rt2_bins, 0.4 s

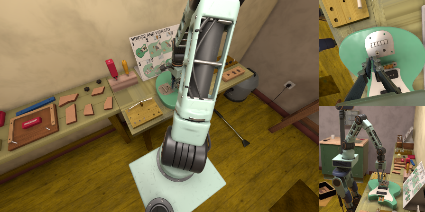R 414 -248 65, 0 0 -100, 100 0 0, 7. Base. Camera -19 101 669, 48 -27 -83, -49 -87 0

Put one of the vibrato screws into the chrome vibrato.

0 127 126 126 128 128 128 254 128 128 128
